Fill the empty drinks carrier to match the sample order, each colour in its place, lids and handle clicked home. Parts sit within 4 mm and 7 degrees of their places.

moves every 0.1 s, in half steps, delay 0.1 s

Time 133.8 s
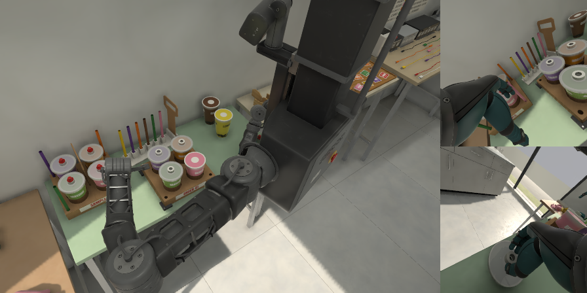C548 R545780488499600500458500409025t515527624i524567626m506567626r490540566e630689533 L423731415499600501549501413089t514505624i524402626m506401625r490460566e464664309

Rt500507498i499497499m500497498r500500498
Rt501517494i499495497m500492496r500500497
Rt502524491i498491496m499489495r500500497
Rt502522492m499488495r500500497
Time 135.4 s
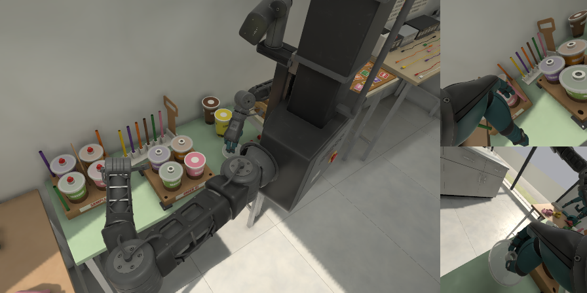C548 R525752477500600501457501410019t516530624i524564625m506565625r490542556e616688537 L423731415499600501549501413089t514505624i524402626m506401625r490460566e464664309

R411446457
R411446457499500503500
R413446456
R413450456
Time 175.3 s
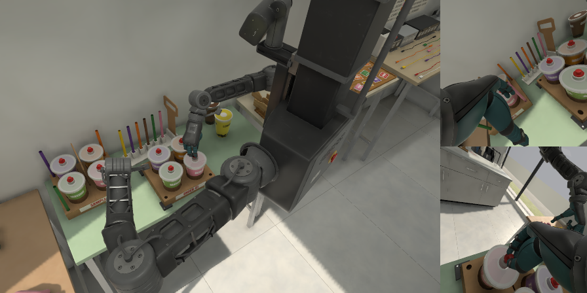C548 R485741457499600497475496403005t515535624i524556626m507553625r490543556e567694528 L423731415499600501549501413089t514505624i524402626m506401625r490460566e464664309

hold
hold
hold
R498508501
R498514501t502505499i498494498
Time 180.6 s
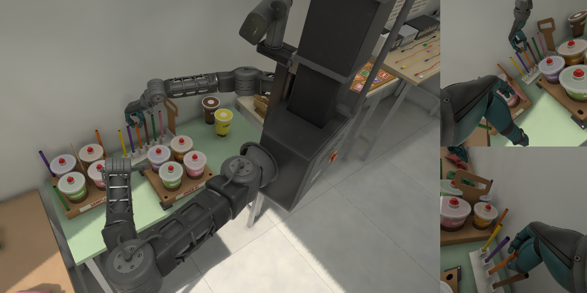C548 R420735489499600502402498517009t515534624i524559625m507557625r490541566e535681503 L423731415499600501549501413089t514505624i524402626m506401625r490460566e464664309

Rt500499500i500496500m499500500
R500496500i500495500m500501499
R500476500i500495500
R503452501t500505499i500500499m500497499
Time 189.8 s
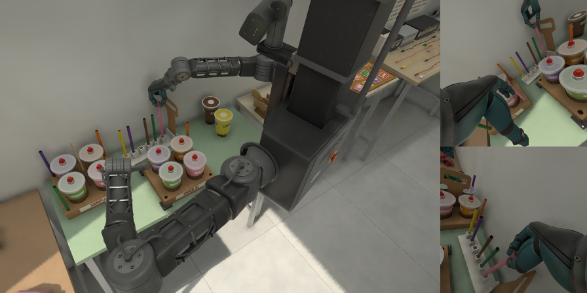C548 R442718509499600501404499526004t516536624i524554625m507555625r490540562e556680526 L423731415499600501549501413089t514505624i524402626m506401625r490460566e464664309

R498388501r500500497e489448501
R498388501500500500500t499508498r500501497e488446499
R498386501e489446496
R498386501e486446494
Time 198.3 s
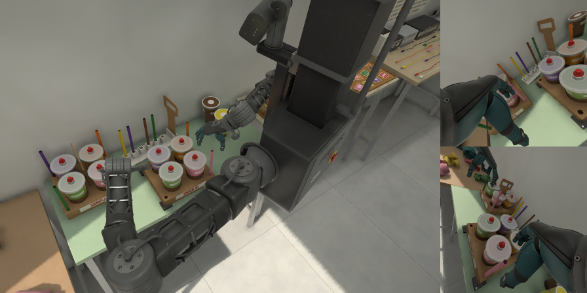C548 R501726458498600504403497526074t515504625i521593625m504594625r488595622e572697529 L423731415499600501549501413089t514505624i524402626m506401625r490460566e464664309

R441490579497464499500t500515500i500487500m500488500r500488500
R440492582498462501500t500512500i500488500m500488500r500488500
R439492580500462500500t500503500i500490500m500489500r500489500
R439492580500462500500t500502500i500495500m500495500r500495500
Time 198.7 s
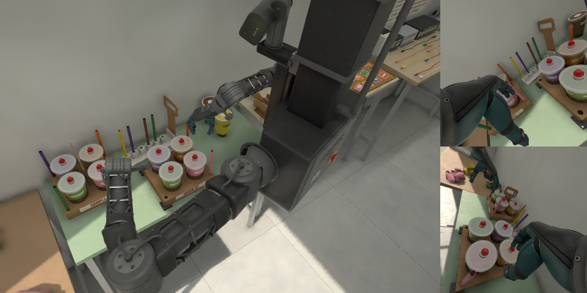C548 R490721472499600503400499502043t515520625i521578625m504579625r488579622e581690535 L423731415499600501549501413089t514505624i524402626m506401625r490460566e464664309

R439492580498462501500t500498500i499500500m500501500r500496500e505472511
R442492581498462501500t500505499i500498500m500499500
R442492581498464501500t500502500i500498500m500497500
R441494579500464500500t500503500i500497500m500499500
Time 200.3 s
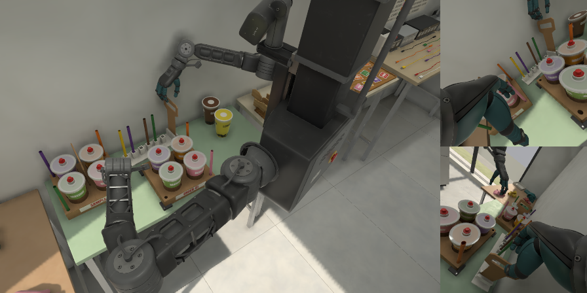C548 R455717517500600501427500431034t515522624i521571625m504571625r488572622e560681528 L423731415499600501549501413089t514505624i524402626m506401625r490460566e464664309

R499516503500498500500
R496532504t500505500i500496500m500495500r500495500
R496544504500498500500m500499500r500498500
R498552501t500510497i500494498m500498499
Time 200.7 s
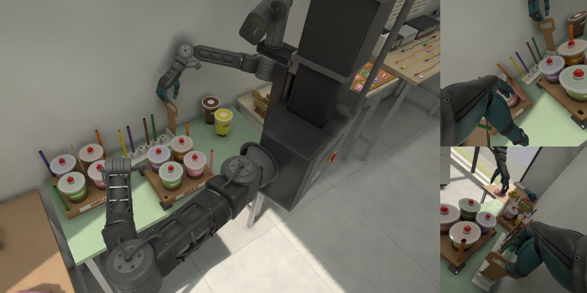C548 R454720517500600501428500431024t515527624i521566625m504566625r488567622e559682527 L423731415499600501549501413089t514505624i524402626m506401625r490460566e464664309

R502558499t500503500i500497500m500499500e504520496
R502556499t500507498i500495499m500497499r500494500e503516496
R501544502t500499502i500498501m500496501r500495500
R500530500t500501501i500497501r500494500
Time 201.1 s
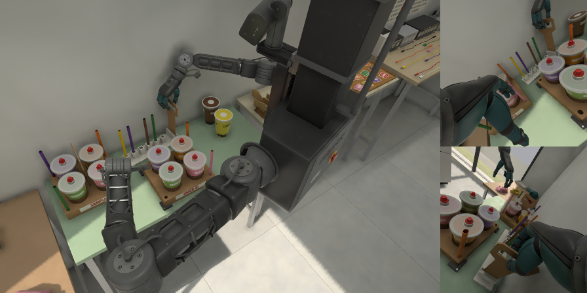C548 R454731517500600501428501431015t515533623i521562625m504564625r488565622e559686526 L423731415499600501549501413089t514505624i524402626m506401625r490460566e464664309

R499516498i500497501m500496501r500494500
R500506500t500504500i500495500m500495500
Rt500504500i500494500m500494500r500494500
Rt500504500i500494500m500494500r500494500
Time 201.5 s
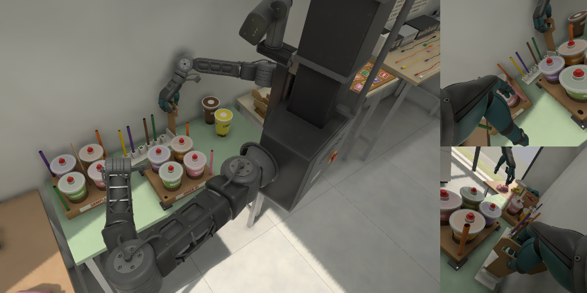C548 R454735517499600501428500430009t515534624i521557626m504559626r488557622e559688525 L423731415499600501549501413089t514505624i524402626m506401625r490460566e464664309

Rt500504500i500495500m500494500
Rt500503499i500496499m500499499r500495499
Rt501516494i499490496m500497498r500497499
Rt503529487i498484492m501493496r501496498
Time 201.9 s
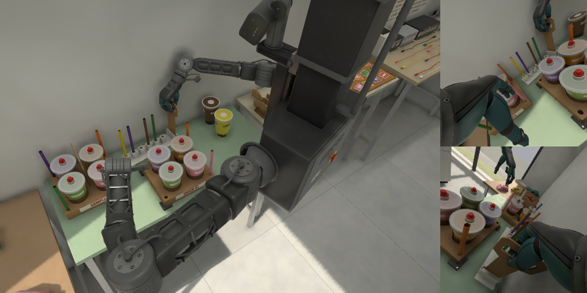C548 R454735517499600501428500430001t515536625i521553626m504553626r487551622e559688526 L423731415499600501549501413089t514505624i524402626m506401625r490460566e464664309

Rt504534482i498481490m501492495r501495498
R500496500r501494497
R500478500t505533483i501480490m500491495
R500454500i499479490m500491496
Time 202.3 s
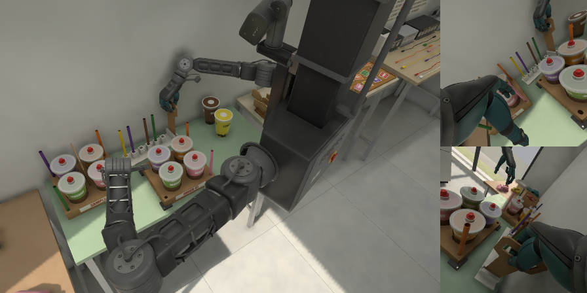C548 R454735517499600501428500430000t515539624i520552625m505552624r487551622e559688526 L423731415499600501549501413089t514505624i524402626m506401625r490460566e464664309

R498422501
R498400496
R502392481
R506398463498500501500e503458514
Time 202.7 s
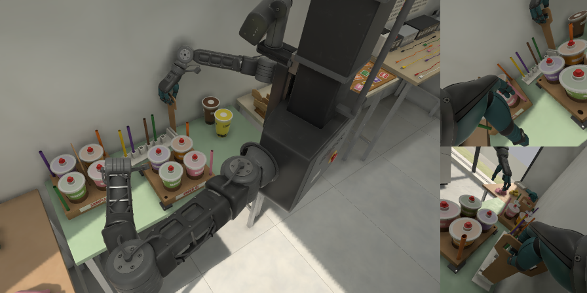C548 R454721517499600501428500430000t516539624i520553626m504551624r487549621e559682527 L423731415499600501549501413089t514505624i524402626m506401625r490460566e464664309

R511412441i499478489r501497499
R516424425496498502500
R518444408496498504500
R521456400496498504500
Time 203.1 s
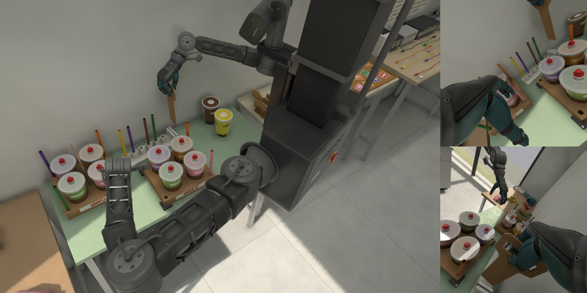C548 R457702506498600501428499430000t516539624i520553626m504551624r488549621e561676530 L423731415499600501549501413089t514505624i524402626m506401625r490460566e464664309

R522464397
R522464397496498502500e498490501
R521464395495498503500e495490498
R522466397496498504500e492488497
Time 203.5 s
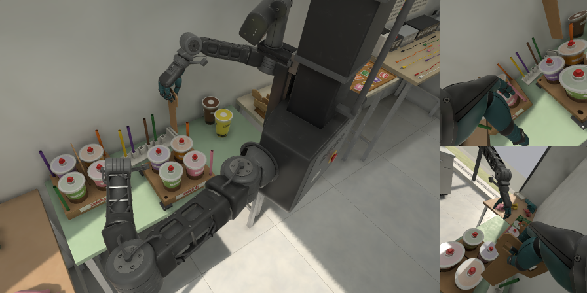C548 R462694485496600499429496430000t516539624i520553626m504551624r488549621e562675531 L423731415499600501549501413089t514505624i524402626m506401625r490460566e464664309

R522482397496498504500
R520502402
R516520425496498502500t502532484
R510528453
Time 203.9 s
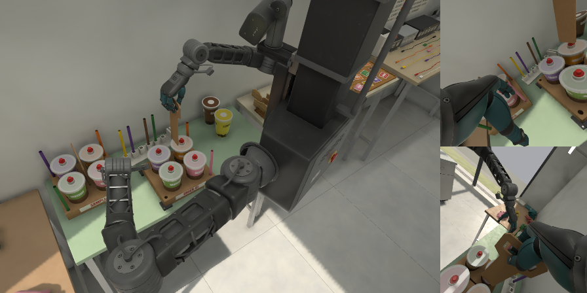C548 R467691464493600496430493429000t516539624i520553626m504551624r488549621e559674530 L423731415499600501549501413089t514505624i524402626m506401625r490460566e464664309

R504522482
R502508495498500501500
hold
hold
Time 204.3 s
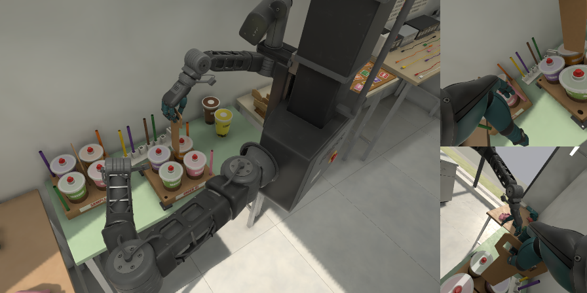C548 R468695458492600495430491429000t516540624i520553626m504551624r488549621e559676529 L423731415499600501549501413089t514505624i524402626m506401625r490460566e464664309

R498516501501500497500
R495532503502500495500
R496552504502500495500
R495562507498500496500
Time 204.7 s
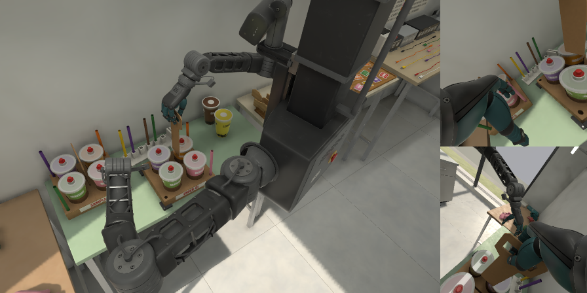C548 R468698458494600495430492429000t516540624i520553626m504551624r488549621e559677528 L423731415499600501549501413089t514505624i524402626m506401625r490460566e464664309

R495572507496500496500
R495574507496500496500
R495576507496498496500e508532494
R495574507494498496500e508530494
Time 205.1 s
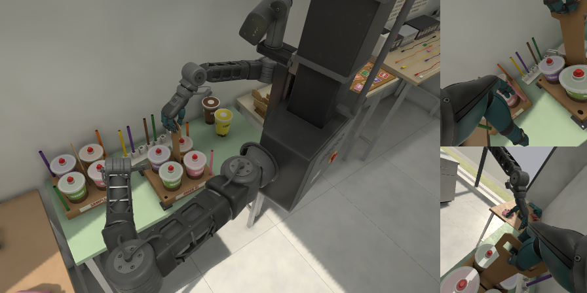C548 R467712460497600493430493429000t516540624i520553626m504551624r488549621e560684527 L423731415499600501549501413089t514505624i524402626m506401625r490460566e464664309

R495560507
R496546504497500499500
R496524502
hold
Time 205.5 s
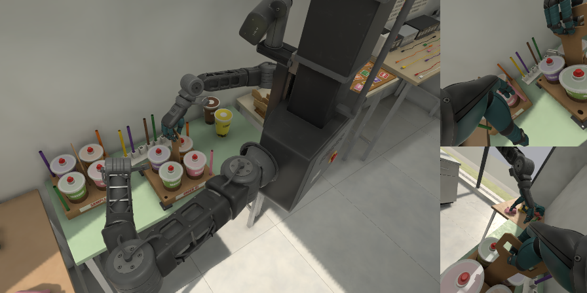C548 R465724461499599490431492428000t516540624i520553626m504551624r488549621e561690526 L423731415499600501549501413089t514505624i524402626m506401625r490460566e464664309

hold
hold
R503504501
R503510501t501531484i499477489r500498499
R501512502
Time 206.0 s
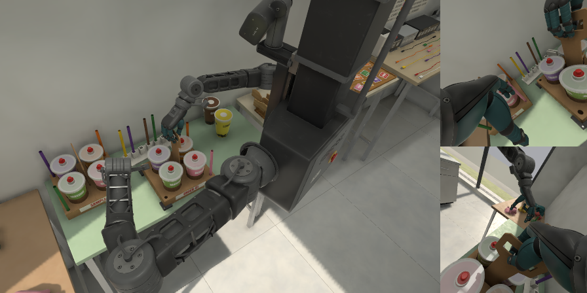C548 R465726461499599490431492428000t516540624i520553626m504551624r488549621e562691526 L423731415499600501549501413089t514505624i524402626m506401625r490460566e464664309

R499512503
R499508503
R499504503502500499500
R503502496505500502500
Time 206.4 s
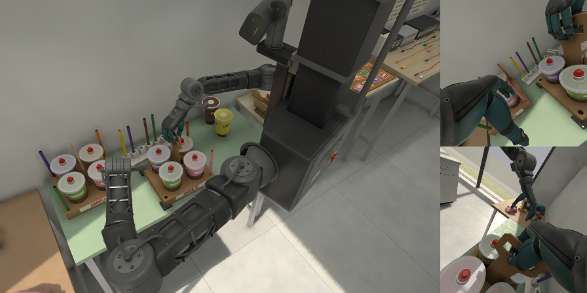C548 R465728461499599490431492428000t516540624i520553626m504551625r487549622e562692526 L423731415499600501549501413089t514505624i524402626m506401625r490460566e464664309

R507502487507500505500
R512506483508500507500
R512506483507500505500
hold
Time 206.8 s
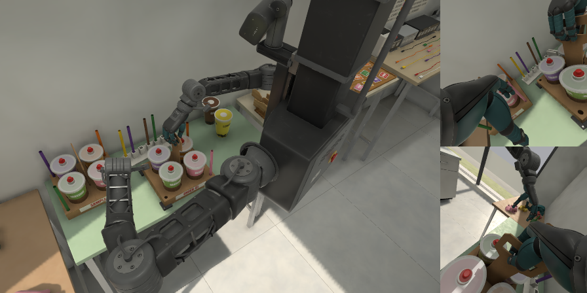C548 R466728460496600494431493428000t516540624i520553626m504551625r487549622e562691526 L423731415499600501549501413089t514505624i524402626m506401625r490460566e464664309

R503500496
hold
hold
R499514498502502499500
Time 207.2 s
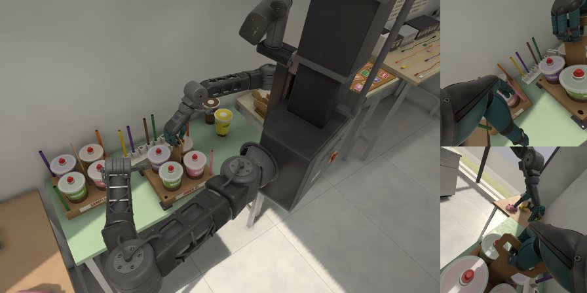C548 R467729458495600496431493428000t516540624i520553626m504551625r487549622e563691526 L423731415499600501549501413089t514505624i524402626m506401625r490460566e464664309

R499528498
R498536496
R499536498500502500500
R500532500
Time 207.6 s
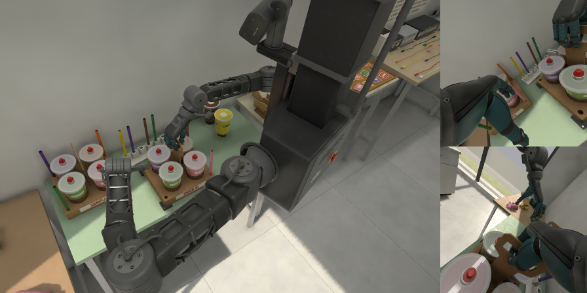C548 R467734458495600496430494429000t516540624i520553626m504551625r487549622e563693525 L423731415499600501549501413089t514505624i524402626m506401625r490460566e464664309

R501526502
R499520503
R501520502
R504522503500500500500
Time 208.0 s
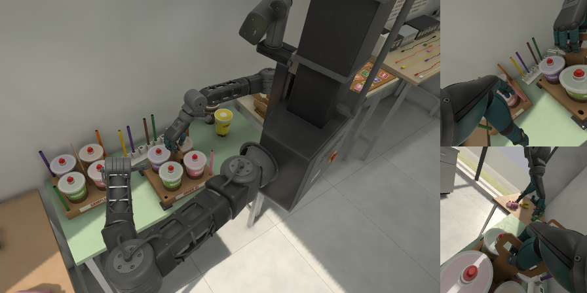C548 R466738458494600496430493429000t516540624i520553626m504551624r487549621e563695525 L423731415499600501549501413089t514505624i524402626m506401625r490460566e464664309

hold
Rt500531484
Rt504532483i499478489r501496498
R505518502
R504510500
R504502500
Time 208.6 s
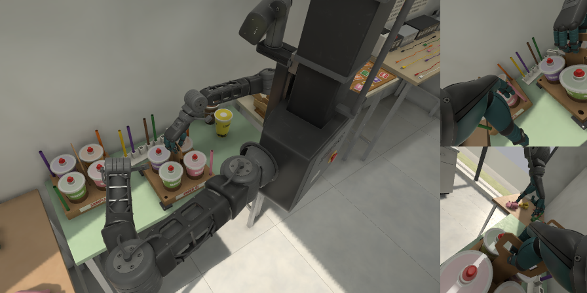C548 R466738458494600496430493429000t516540624i520553626m504551624r488549621e564696525 L423731415499600501549501413089t514505624i524402626m506401625r490460566e464664309

R504496498501500497500
R501490497e496486504
R499488498e496486504
Re496492502
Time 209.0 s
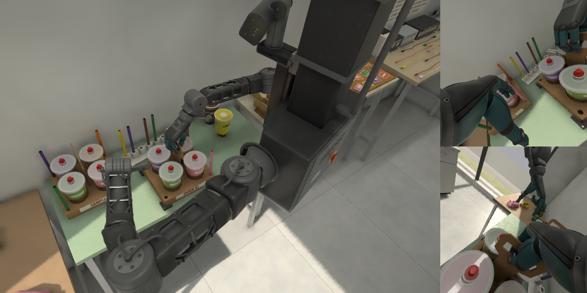C548 R467738458496600497430494429000t516540624i520553626m504551625r488549621e563695525 L423731415499600501549501413089t514505624i524402626m506401625r490460566e464664309

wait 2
R497496499
R497500499t502525489i500483493m501494497r500497499
R498500501t500509497i500494498m500498499r500499500
R500502500502500499500t499499500i498501500m500501500r500501500
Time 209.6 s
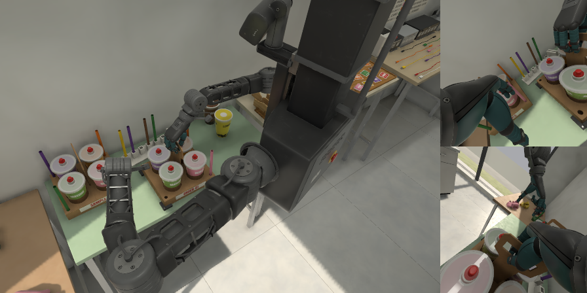C548 R467738458495600496430494429000t517539624i523553626m504551625r488549621e563695525 L424731415499600501549501413089t514505624i524402626m506401625r490460566e464664309

Rt498498499i495504499m499504500r500504500
Rt499496499i498505500m500506500r500506500
Rt499488500i500515500m500514500r500516500
R500500500i500511500
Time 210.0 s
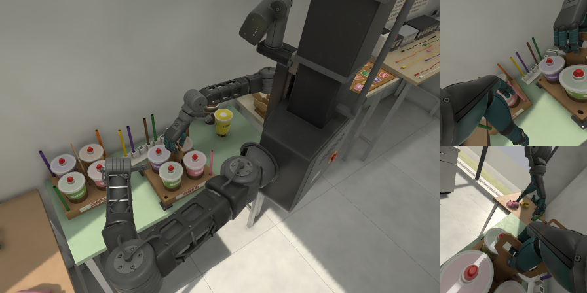C548 R467738458495600497430495429005t516536624i520556626m504555625r487552621e563694525 L423731415499600501549501413089t514505624i524402626m506401625r490460566e464664309

Rt499494500
Rt499500500i500500499
Ri501499500m500500501r500501500
R500498500 L499500503t501494500i500505500m500506500
R500480500 L498496519t501488500i500511500m500512500
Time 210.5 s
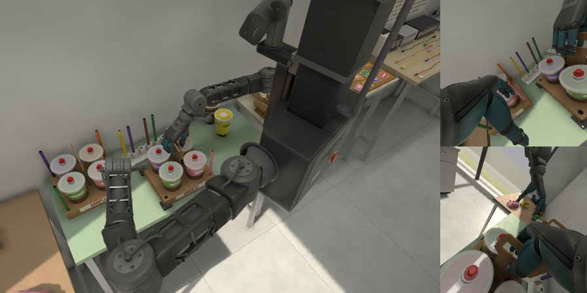C548 R467738458495600497430495429024t515527624i521566625m504567625r487566621e563694525 L423731415499600501549501413089t514505624i524402626m506401625r490460566e464664309

R498454501 L495494538t500488500i500510500m500512500
R496424502 L489490568t500489500i500510500m500512500
R502408504500502500500t500494501i500506500m500506500r500506500 L487488589t500488500i500511500m500512500
R521420514500510500500t500482501i500518500m500518500r500512501 L486486601t500489500i500511500m500512500
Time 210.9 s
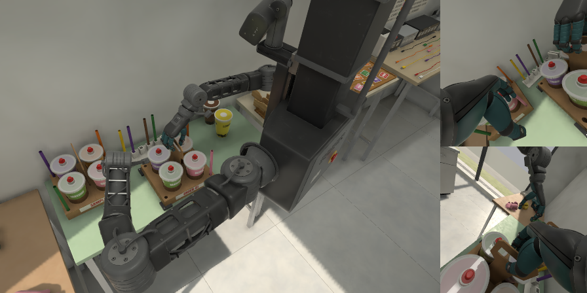C548 R467729458495600497430495429024t515527624i521566626m504566626r487567621e562691526 L422730422500600501549501413062t515492624i524414626m506415625r490460566e459664315

R545454531499520498500t500478500i500522500m500518500r500518501 L485486604t500490500i500511500m500511500
R567496545501528497500m500515499r500514500 L487486603t500492500i500506500m500505500
R580526552501534497500r500511499e594502540 L487486603t500498500i500506500m500504500e458494595
R586542555501538497500m500504500 L484486602t500497500
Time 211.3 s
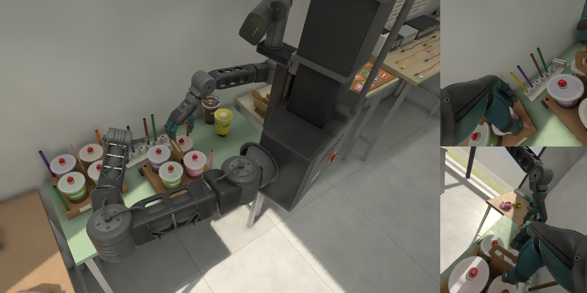C548 R475719464496600498421495439065t515507625i521588626m504585626r487584622e570687532 L419727443500600501548501413036t515479625i524427626m506429625r490460566e447665333

R586544555501538497500 L484484602t500497499i500504499m500503499
R586544555501538497500 L487486603t500498500i500501500m500501500
R586542555500538496500 L487486603501502502500
R587542557500538496500 L486490601i500499500m500499500
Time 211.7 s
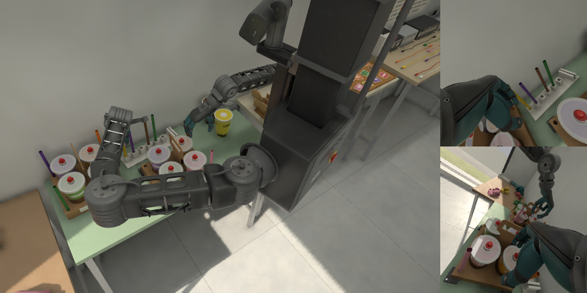C548 R494729477496600499406496466070t515504624i521589626m504590625r487590621e597689538 L416724467500600501548500412029t515476624i524431626m506431625r490460566e439664359

R585542558503538496500 L485494595e497498596
R583544554503536496500 L489508572502500499500e501498573
R579544550501534497500 L493518544e503506546
R561540536501528497500 L496516518
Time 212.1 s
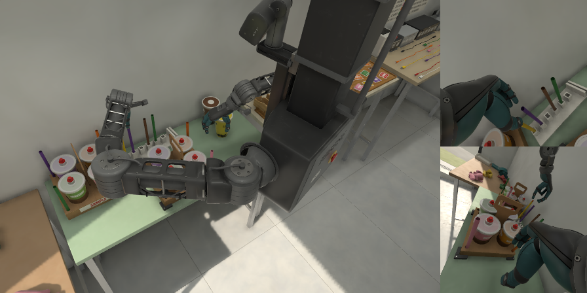C548 R509736488498600500401498489070t515504624i521589626m504590625r487590621e614688538 L413723484500600501548501412030t515476625i524431625m506431625r490460566e439664372

R539534523501520497500
R514520511
R504508504
hold
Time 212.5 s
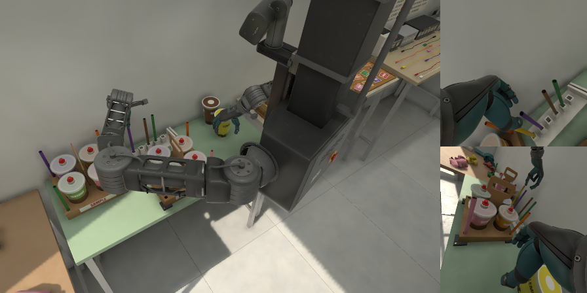C548 R518743494499600500400499504070t515504624i521589626m504589625r487590621e624686536 L413725486500600501548501412030t515476625i524431625m506431625r490460566e439665375

hold
L504514503t500496500i500503500m500504500
L504528504t500495499i500502500m500501500
L504542504498500501500t500497500i500503500m500503500
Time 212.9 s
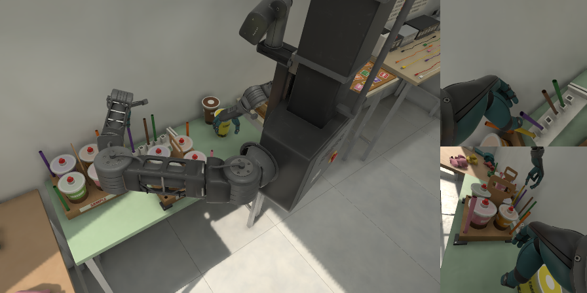C548 R518743494499600500400499504070t515504624i521589626m504589625r487590621e625686536 L413726486500600501548501412029t515475625i524432625m506431625r490460566e439665375

L501544502t500496499m500501500
L500538500t500497500i500504500m500504500
L499528498t500497500i500505500m500504500
Lt500498500i500505500m500504500
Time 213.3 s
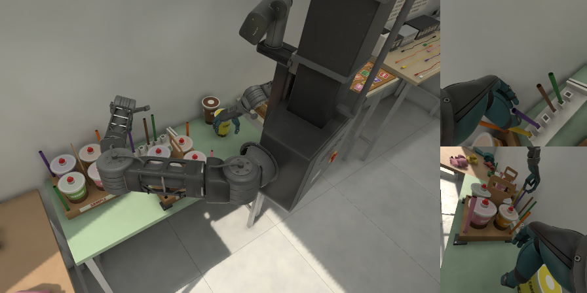C548 R518743494499600500400499504070t515504624i521589626m504589625r487590621e625686536 L413734487500600501548501412020t515470624i524435625m506434625r490460566e440669377

Lt500497500i500505500m500504500
Lt500497500i500505500m500504500
L500500500t500497500i500505500m500504500
Lt500497500i500506500m500504500
